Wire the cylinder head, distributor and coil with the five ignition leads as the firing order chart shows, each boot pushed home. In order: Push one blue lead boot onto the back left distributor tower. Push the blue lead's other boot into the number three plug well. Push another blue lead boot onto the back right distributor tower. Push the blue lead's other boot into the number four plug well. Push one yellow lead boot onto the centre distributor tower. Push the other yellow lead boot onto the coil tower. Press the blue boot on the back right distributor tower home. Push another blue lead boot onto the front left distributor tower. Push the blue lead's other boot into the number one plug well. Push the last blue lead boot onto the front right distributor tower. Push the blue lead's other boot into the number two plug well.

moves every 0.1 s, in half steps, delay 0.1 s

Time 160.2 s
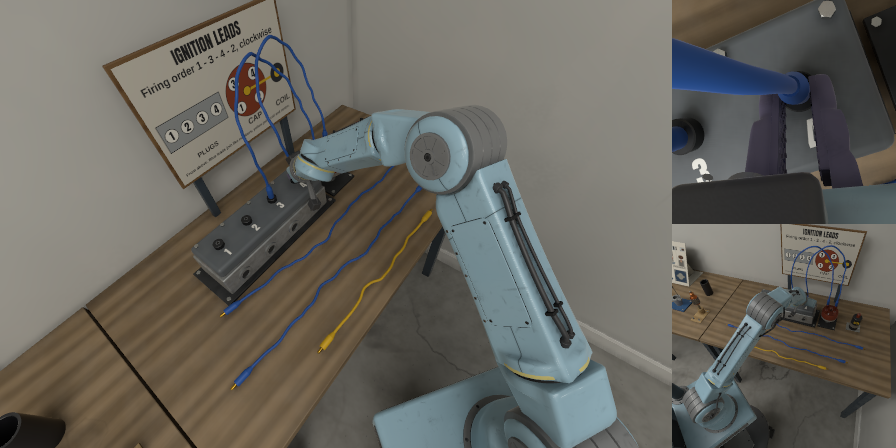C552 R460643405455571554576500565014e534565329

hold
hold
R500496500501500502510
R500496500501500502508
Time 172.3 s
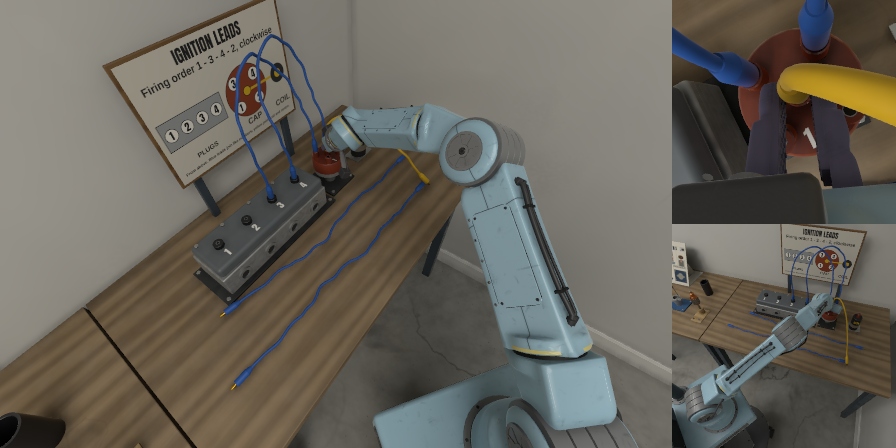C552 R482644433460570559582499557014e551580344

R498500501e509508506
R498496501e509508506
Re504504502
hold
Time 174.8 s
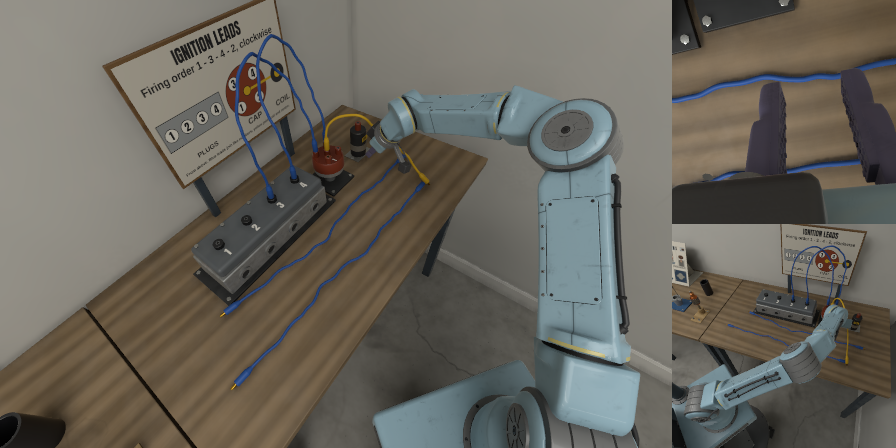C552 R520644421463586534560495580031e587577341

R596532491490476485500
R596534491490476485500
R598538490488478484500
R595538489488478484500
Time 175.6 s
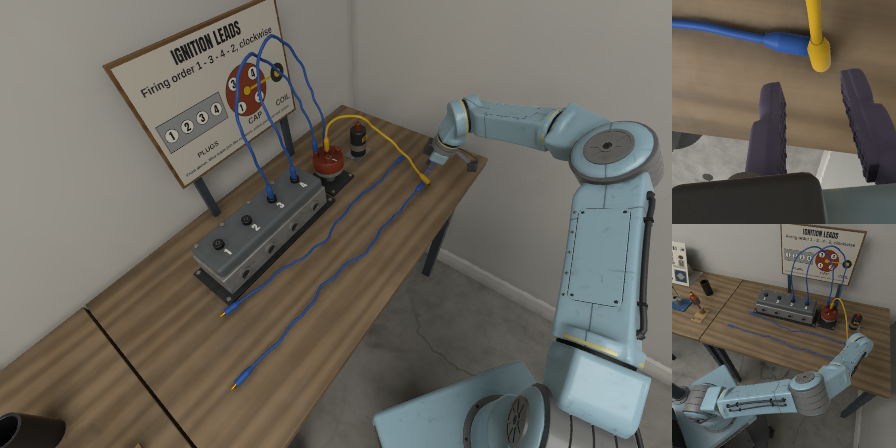C552 R560660416476597508528499596031e603586341

R519534499
R504516499
hold
hold
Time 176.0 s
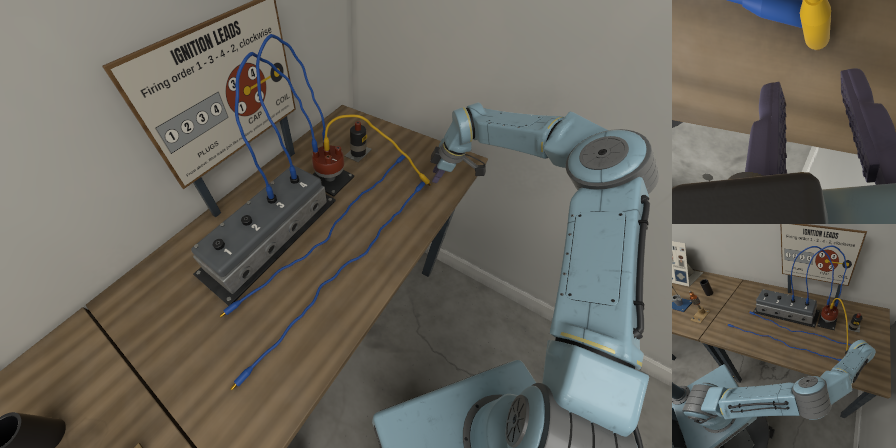C552 R563665415478597505524500597031e604589341

hold
R495508511500498500491
R491518521
R483526522499498498500
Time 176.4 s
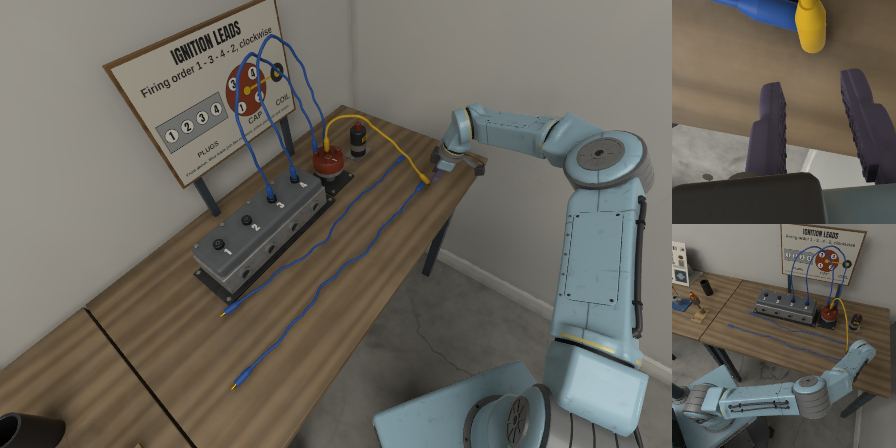C552 R562667418478598505523500597024e602591343

R479524515
R478522511
R485516506
R492508503
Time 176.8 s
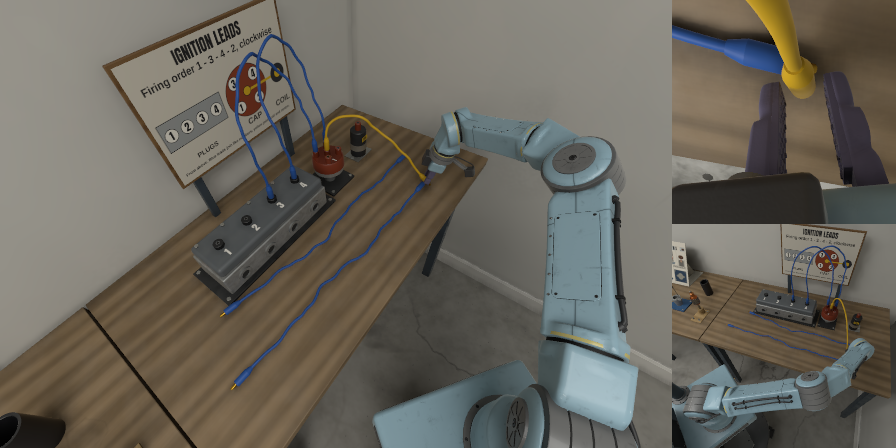C552 R558672420479598504523500597022e598595346

R497502500
hold
hold
R500500500500500500477
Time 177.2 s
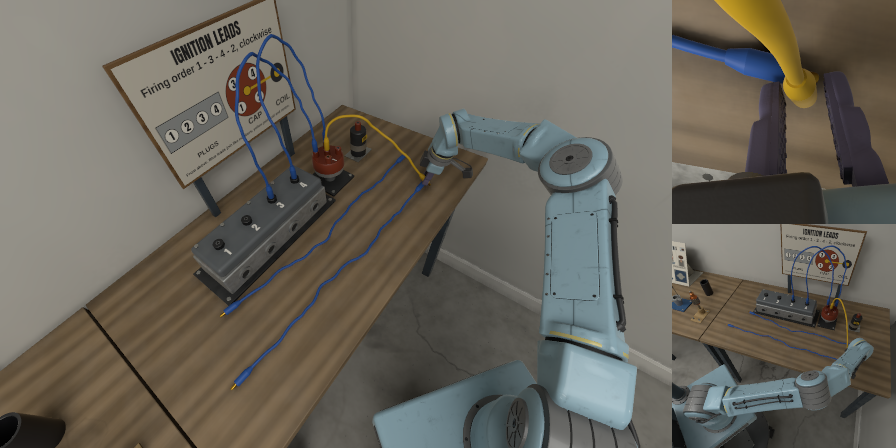C552 R558672420479598505523500597022e597596346

hold
hold
R500500500
hold
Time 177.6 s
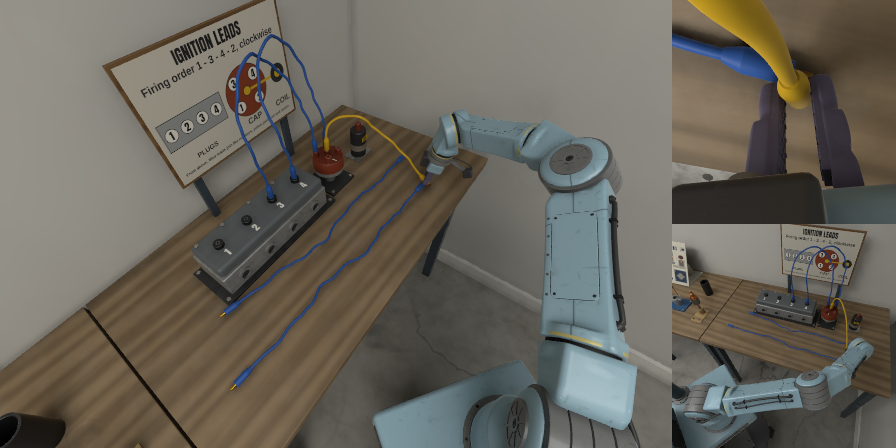C552 R558672420479598505523500597015e597596346

hold
R497476502
R489454505501504502500
R481442511506514505500
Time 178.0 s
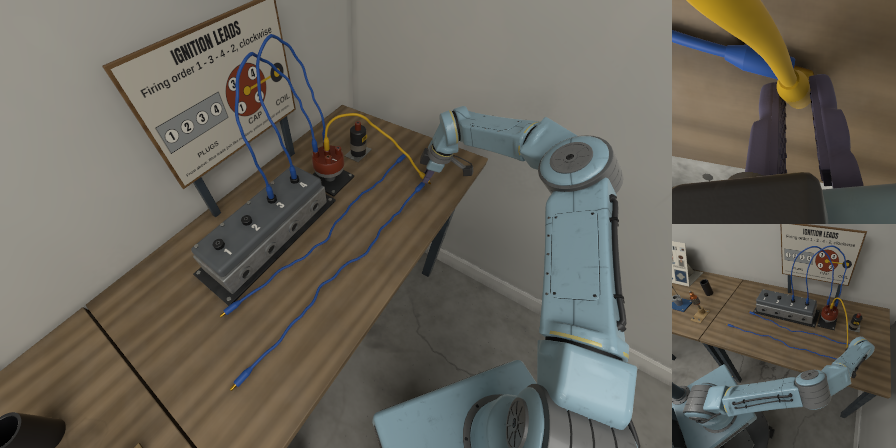C552 R557667421479598505524500597015e596593346

R474440518509524509500
R466442521510528510500e493474493
R460450523511530509500e489478495
R458456527512532511500
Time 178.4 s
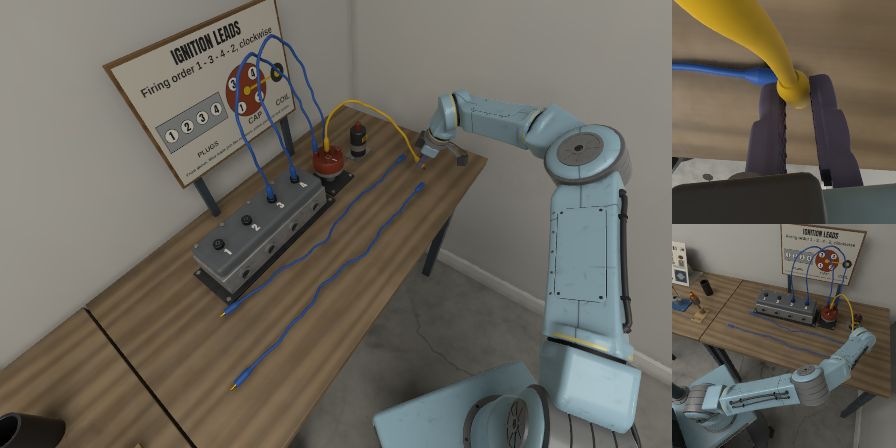C552 R550655425475595517543495590015e594587344

R455456530511532512500
R451458532511532512500
R449462536512532511500
R449466536512532511500
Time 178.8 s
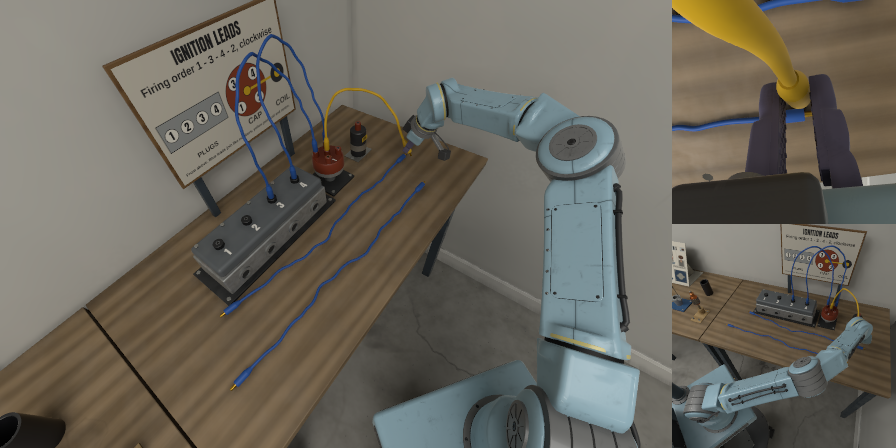C552 R539646433473591532565493576014e588583344

R449468536511532512500
R448474537511532512500
R451478537512532511500
R451480537512532511500
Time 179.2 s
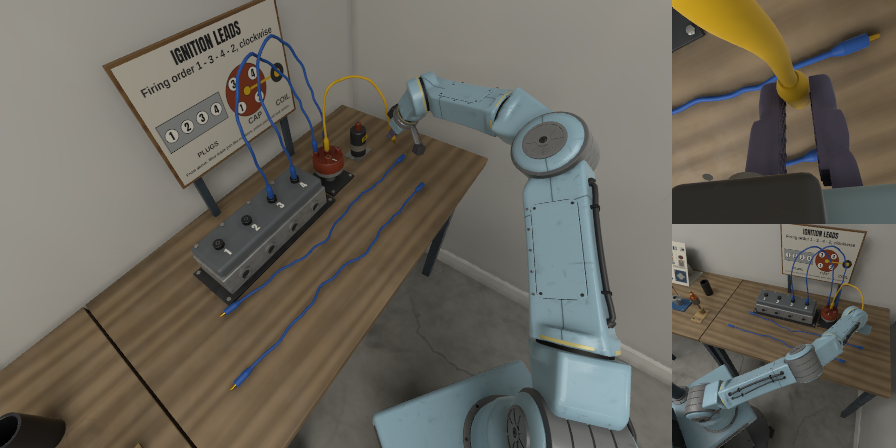C552 R528640441475585546582493557014e577582345

R453482538512532511500
R456488538512532511500
R461492538511532509500
R467496536510530510500
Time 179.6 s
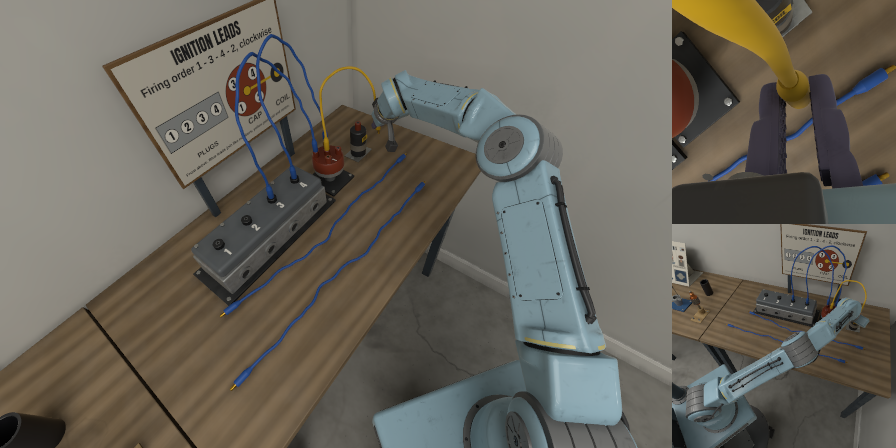C552 R519637449481578559594496535014e563584347

R469500536510526510500
R473504538507518507500
R478506535504510502500
R489506522
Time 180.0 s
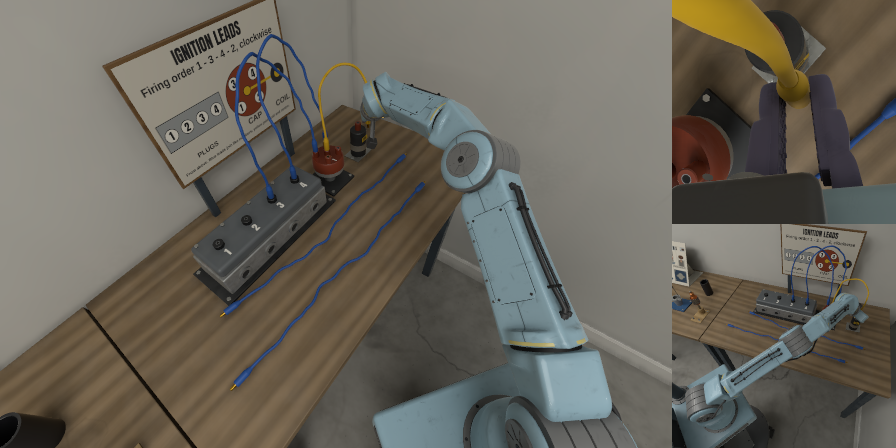C552 R513637457486575565598500522014e555590349

hold
hold
hold
hold
R491498511506500501500
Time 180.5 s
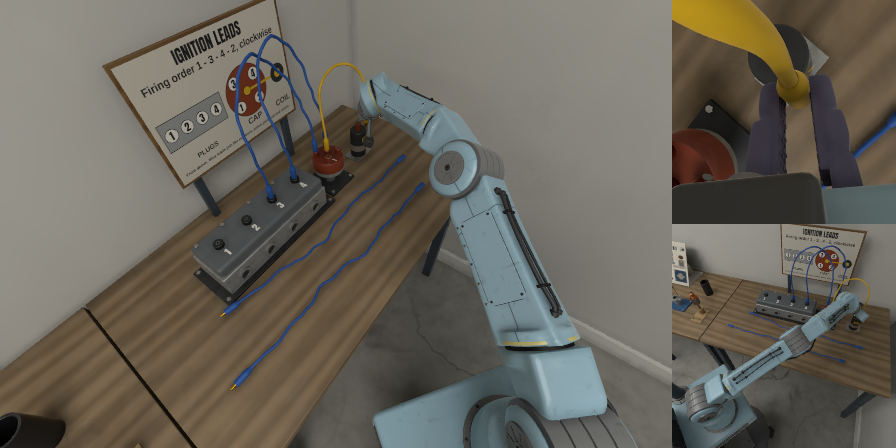C552 R512638458486574565598500521014e551595350

R483498522512500504500
R480500524518500505500
R485496523522500504500
R485496518523500505500
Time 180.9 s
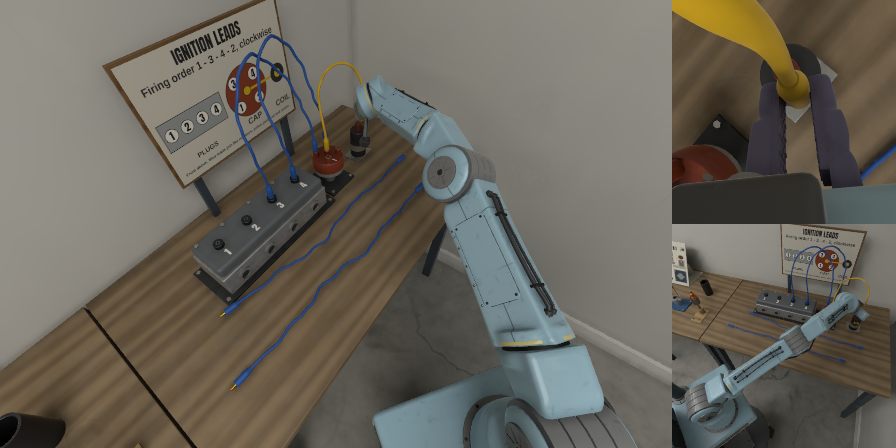C552 R509638463485567573598500521014e548598350

R488502514521500505500
R493506510514500502500e501506502
R493514507
R496516505503500500500
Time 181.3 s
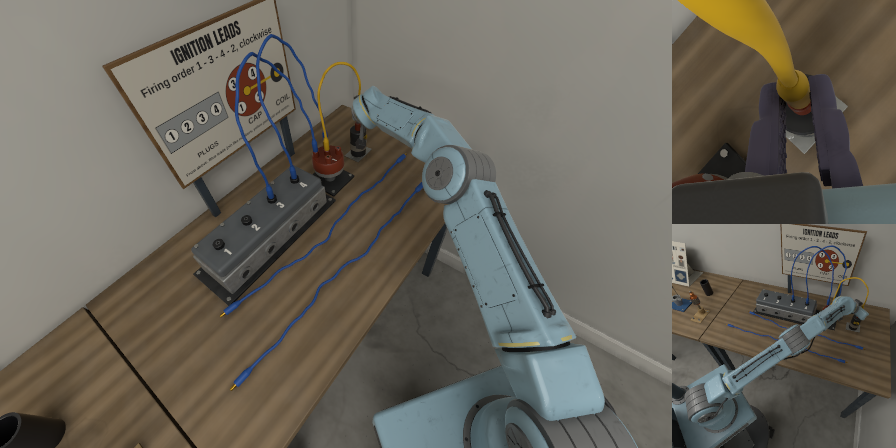C552 R507638465483557580598499521014e548598350

R498512501
R500516500
R500524500
R500540500
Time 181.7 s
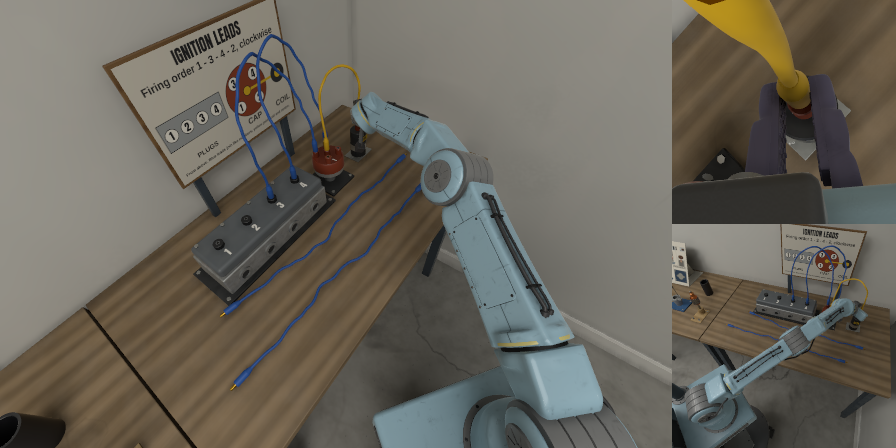C552 R506641466483556581598499521014e548600351

R500546503
R500542503
R500532503
R498516501
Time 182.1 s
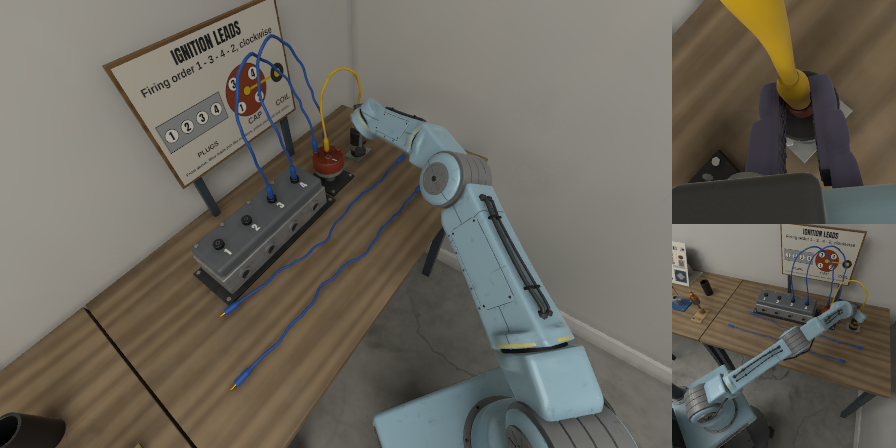C552 R506643466483554582598499521014e547601351

R498500501
R500498500
R500496500
hold
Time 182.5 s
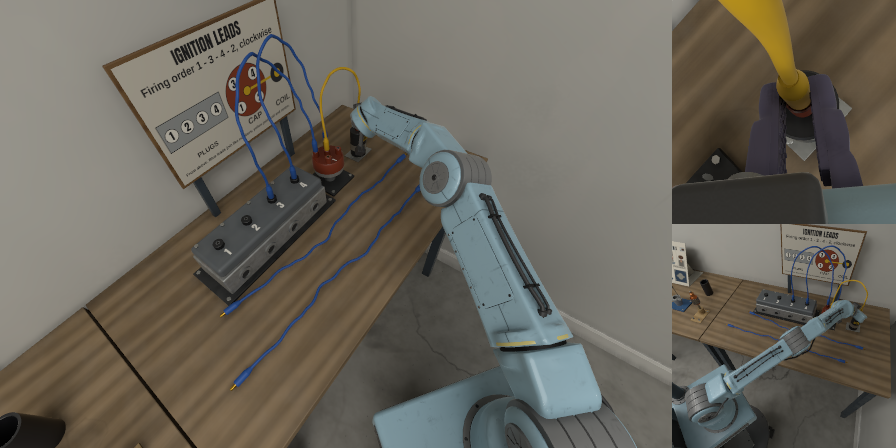C552 R506643466483556581598499521014e547601351

hold
R500496500500500500510
R500496500500500500508
hold
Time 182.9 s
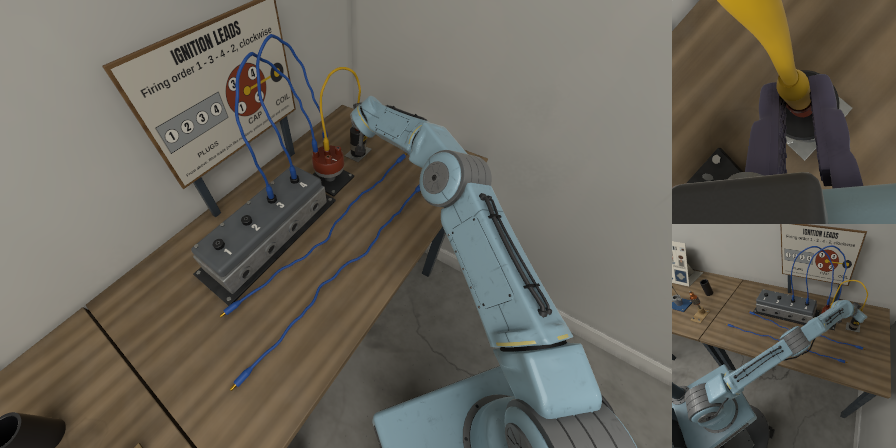C552 R506643466483556581598500521017e547601351

hold
R499498488
R501486467
R502478454500492500504
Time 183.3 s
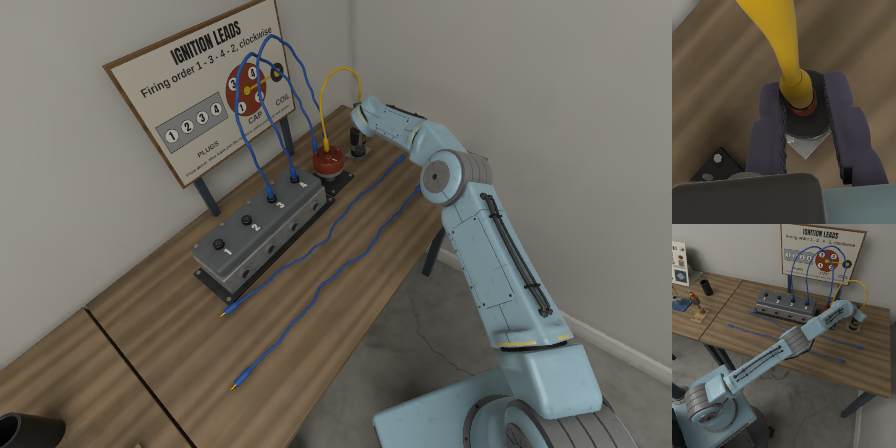C552 R506643465483556581598500521022e548599350

R498482452500480500500
R496492459497470500500
R490492465497466500500
R489492471499464498500
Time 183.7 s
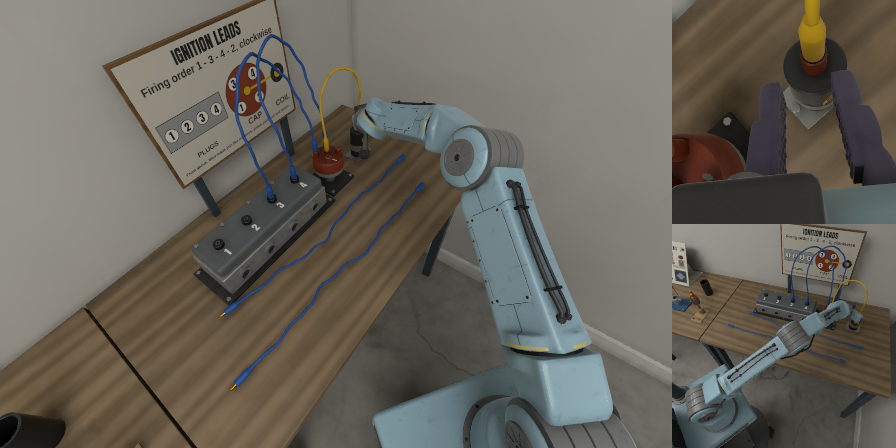C552 R506639455473557578594499534026e555584346

R485492472499464498500
R486492473500464500500
R484492474498462501500
R484494477498462501500
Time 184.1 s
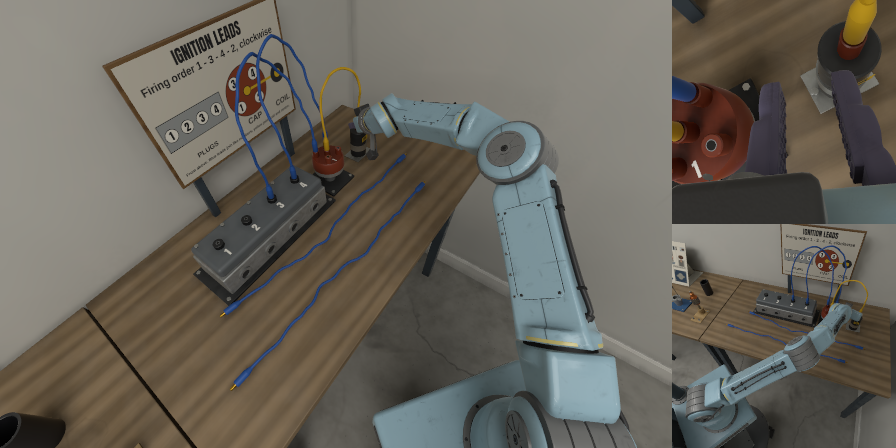C552 R502637448451558566580499560026e574591349

R482494478500464500500
R478494479500464500500
R477494482497464500500
R476498483497464500500
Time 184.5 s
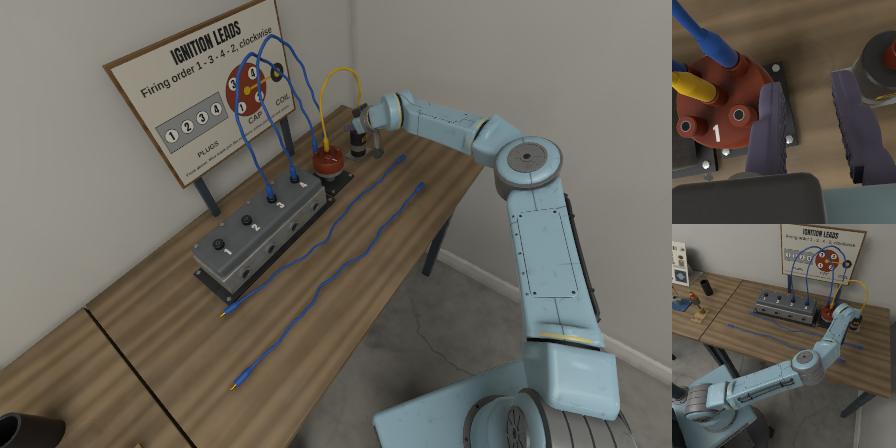C552 R498635443436558550560499580026e578602352

R474498484500464500500
R474500484500466500500
R476500487500470500500
R474504491500476500500
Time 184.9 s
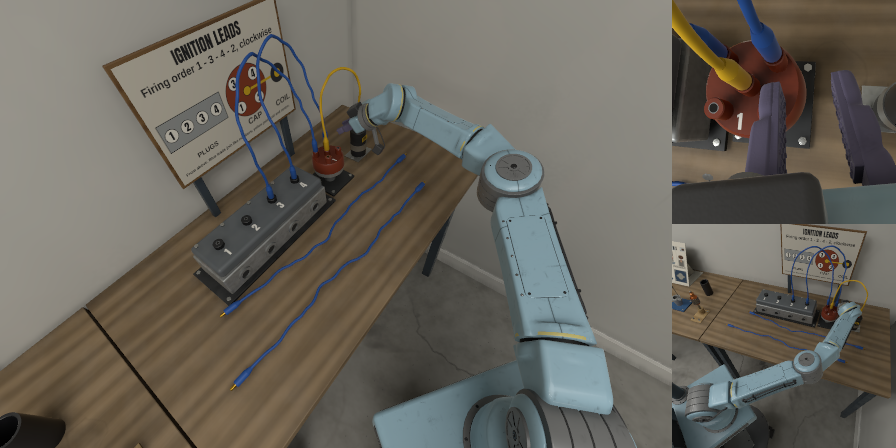C552 R493635440426559533541500591026e573607354

R472508495500484500500
R477508499500492500500
R490504500
hold
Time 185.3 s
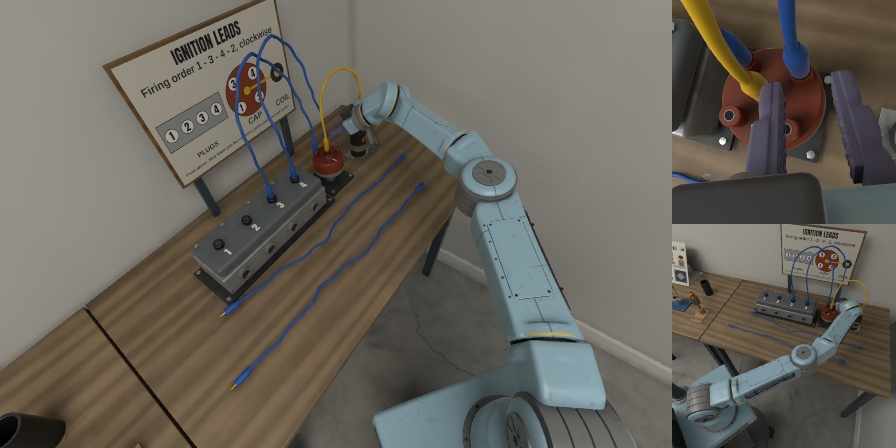C552 R487636439422559523528500596026e564611355

hold
hold
R488508504
R476516507
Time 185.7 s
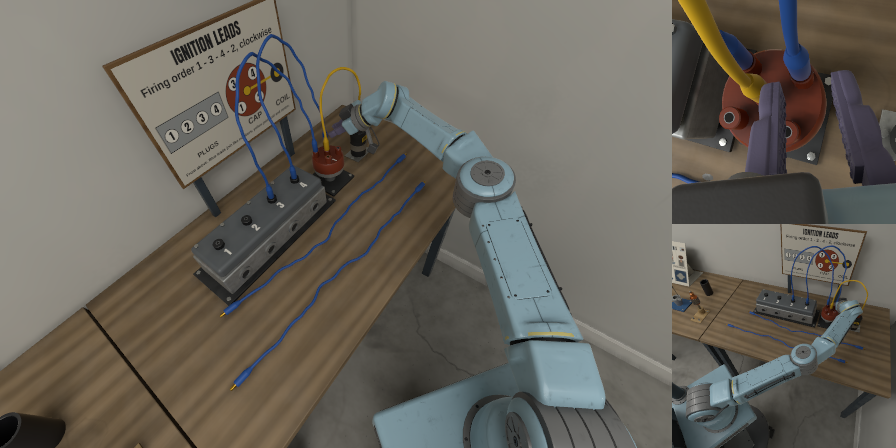C552 R487636439422559523528500596026e562611355

R471520508
R480516507
R489508505
hold
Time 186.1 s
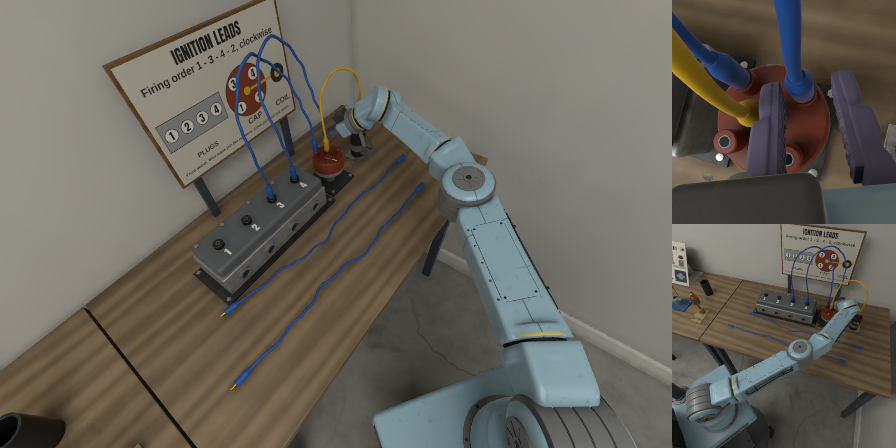C552 R482640440422559523528500596026e555614354

hold
R501500502500500500474
hold
hold
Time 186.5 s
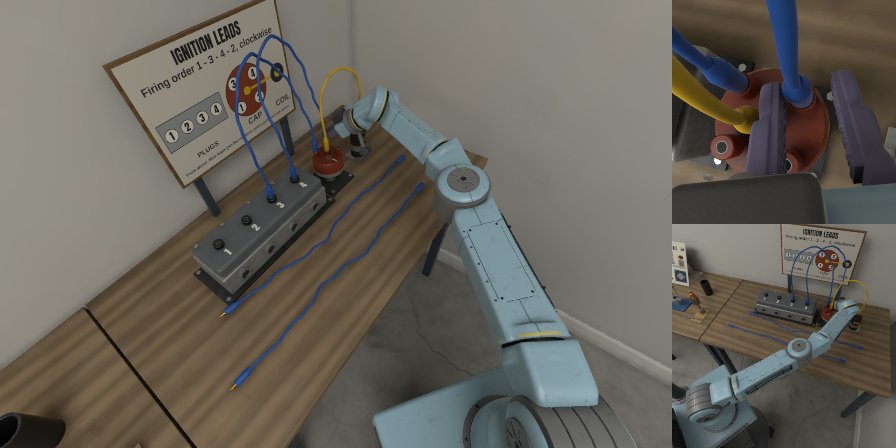C552 R482640441422559523528500596024e554614354

hold
R500502500
R500508500
R500516500
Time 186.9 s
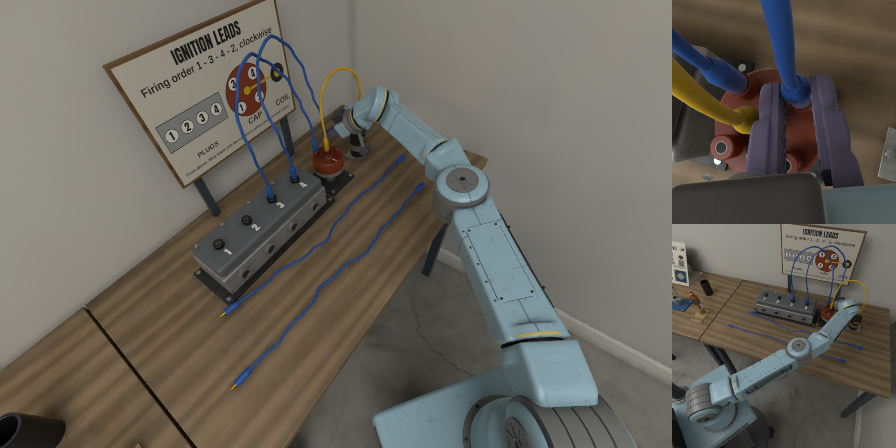C552 R482640441422559523528500596015e554614354

R500528500
R500536500
R500536500
R500532500
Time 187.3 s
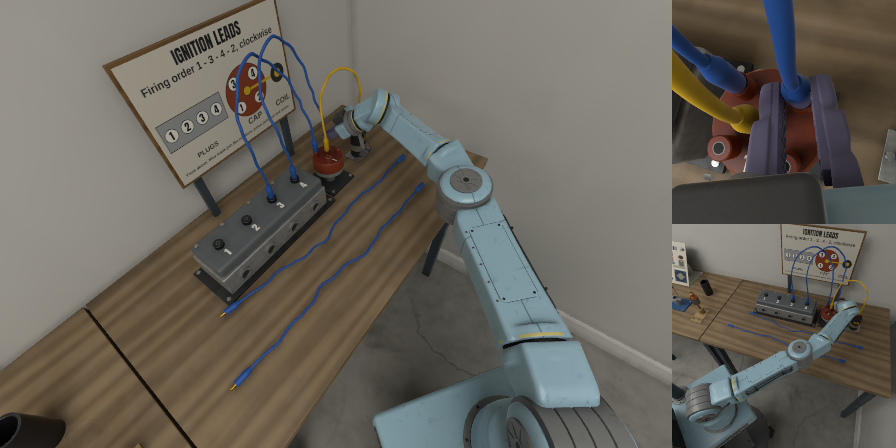C552 R482641441421557524528498596015e556615355

R500516500
R500502500
R500498500
hold
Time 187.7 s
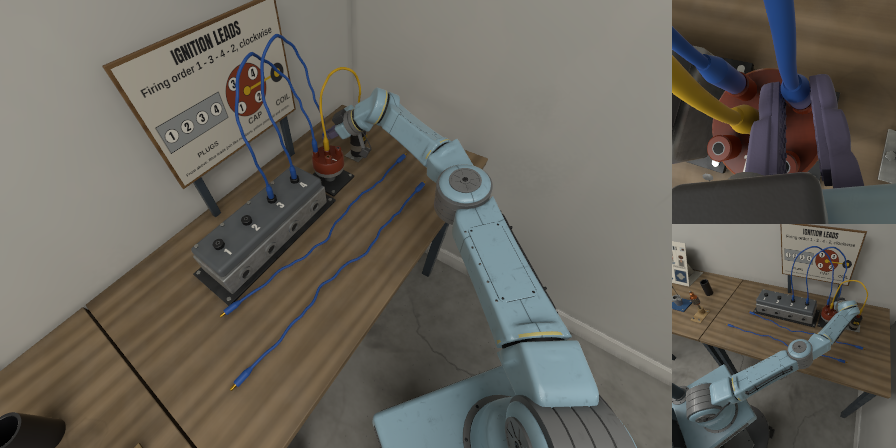C552 R482641441422558523528500596015e554615354

hold
R502498499500500500510
R502498499500500500507
hold
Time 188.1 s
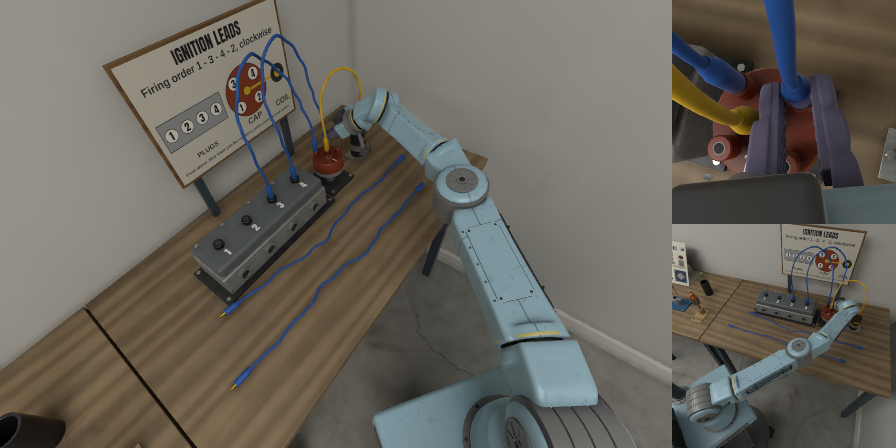C552 R482641441422559523528500596016e554615354

hold
R511494495
R532482487
R551478481503496493500e576478503
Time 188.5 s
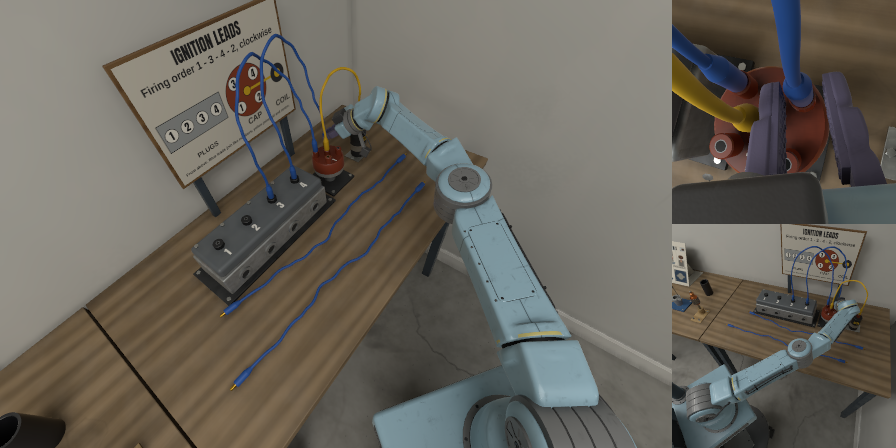C552 R484640440422559523528500596022e561612355

R553486482505490482500
R544496483508488473510
R537500486510486469500
R534504489509484467500
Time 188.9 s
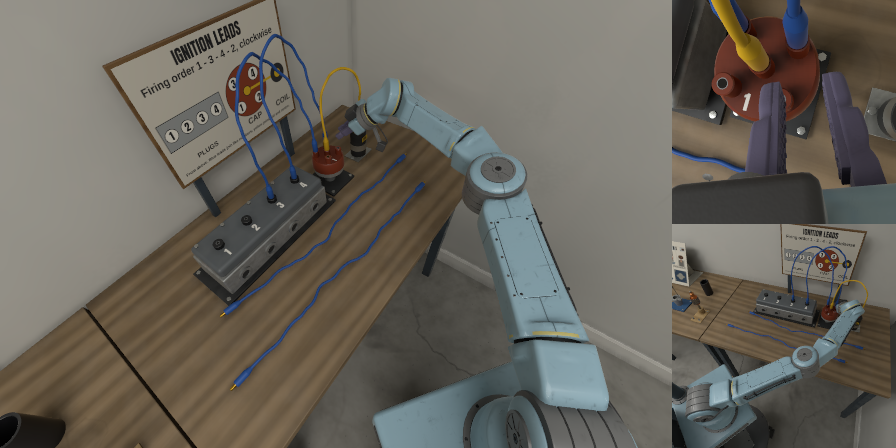C552 R493637436429567521522493597023e569607354

R533506491509484467500
R535506490510484466500
R535510487510484466500
R537512486509484467500
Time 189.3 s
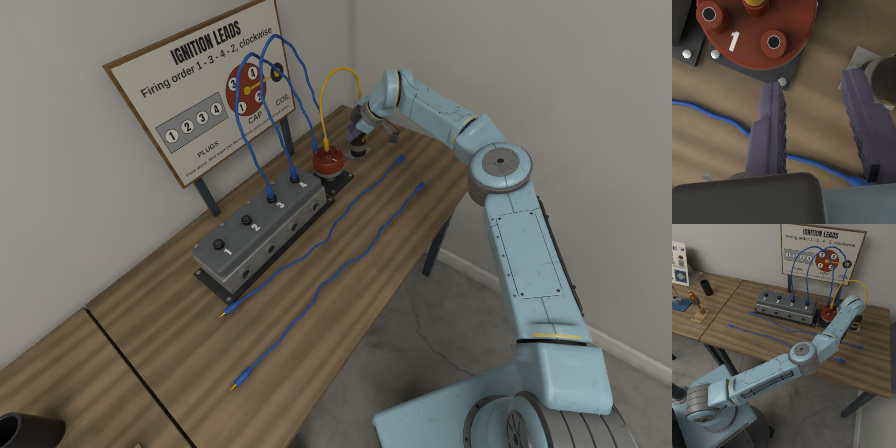C552 R502638434448583519505481598032e568599352

R542512487509484467500
R542514487509484467500
R544514486510486469500
R547516487511486468500
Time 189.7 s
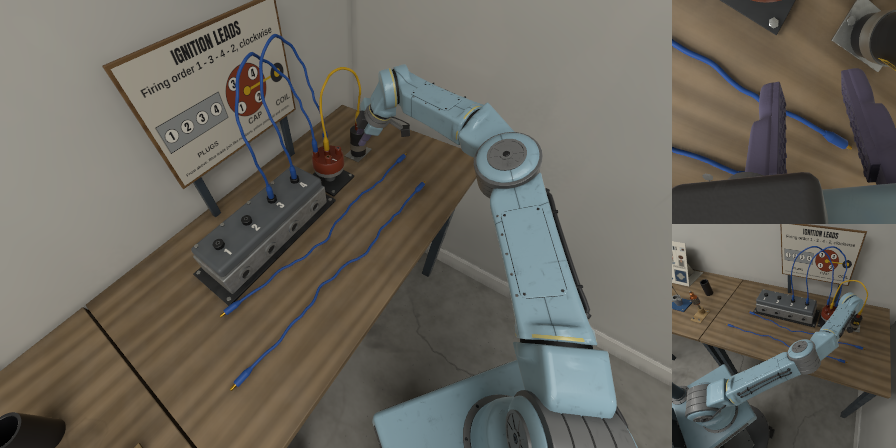C552 R510641431465592519490476596032e569594351

R548516485510484466500e517476490
R546518485509484467500
R550520484509484467500
R553518485510484466500
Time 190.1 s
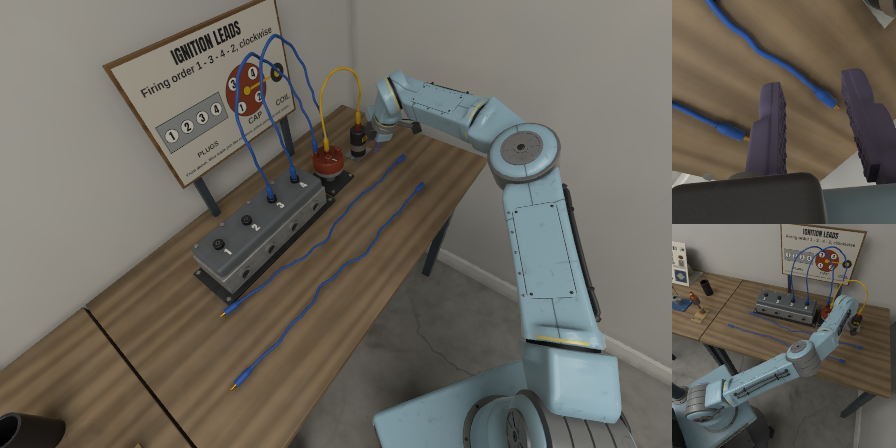C552 R522645428489596524470473591032e574586348

R553520485511486468500
R550520484510486469500
R553520485509484467500
R553520485509484467500
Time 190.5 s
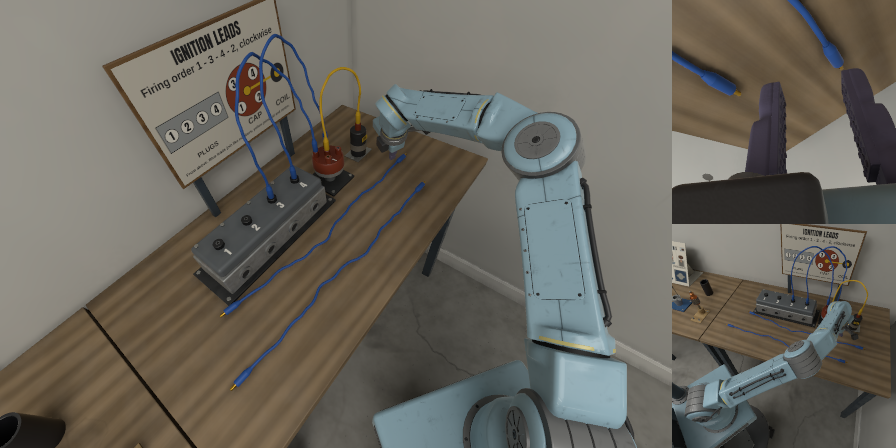C552 R534649424509594532453476585032e577580344

R552520483510484466500
R550520484511486468500e505480489
R547520487510486469500
R548522488509484467500
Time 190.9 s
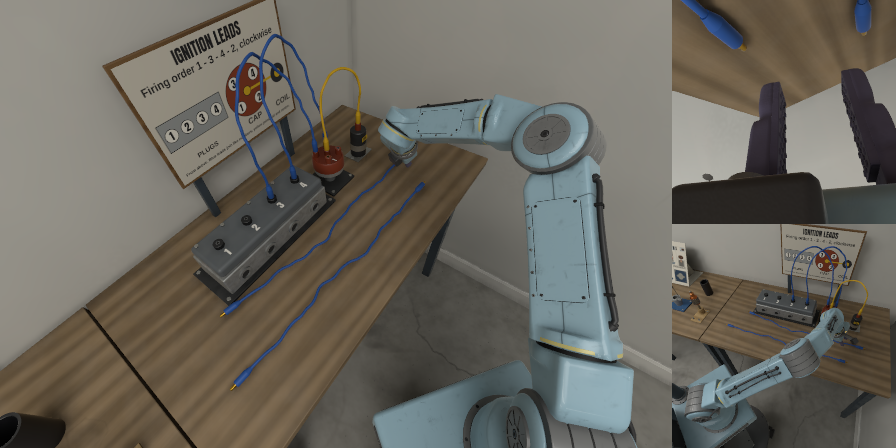C552 R545654421528587541438484577032e578575342

R542520487509484467500
R541524486510486469500
R544526486509486471500
R536532489505488477500e498506504
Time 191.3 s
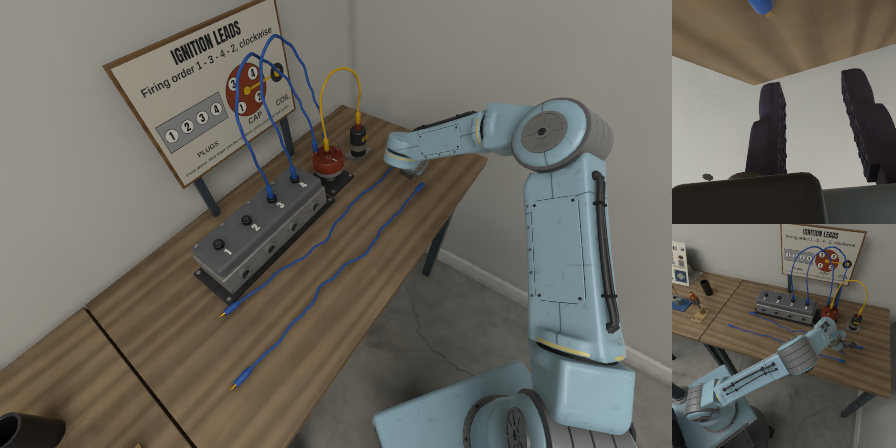C552 R555659418542575551427495568032e575572341

R529536492504494485500e501516509
R518532495
hold
R502502499
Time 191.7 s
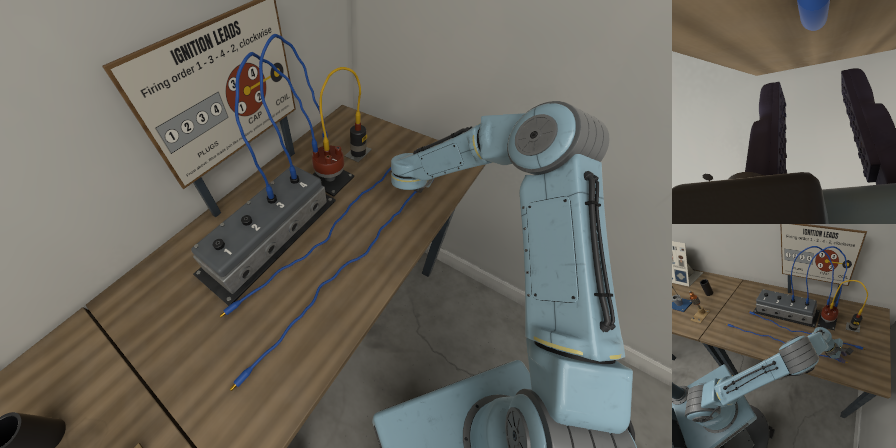C552 R560666416547570554424500565032e576575342

hold
hold
R492510506500500500491
R485522513
R485534513
